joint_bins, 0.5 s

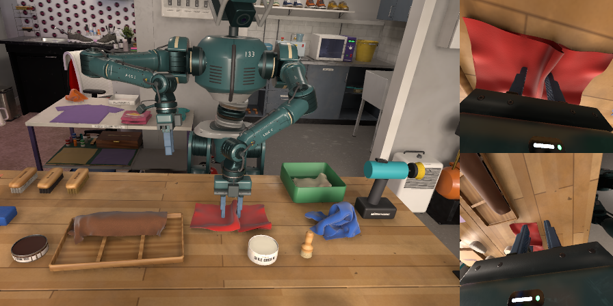R joints 92 57 -96 121 80 -76 -25, 428 -202 172, 21 8 -97, -98 1 -21, 31. L joints 81 2 -111 59 87 -64 62, 544 0 15, 12 0 -99, -3 100 0, 37. Torso joints 496. Base. Camera 1352 -60 604, -90 5 -43, 3 100 6

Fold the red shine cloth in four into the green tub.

128 128 128 128 128 128 128 72 127 127 128 126 128 128 127 51 128 128 128 128
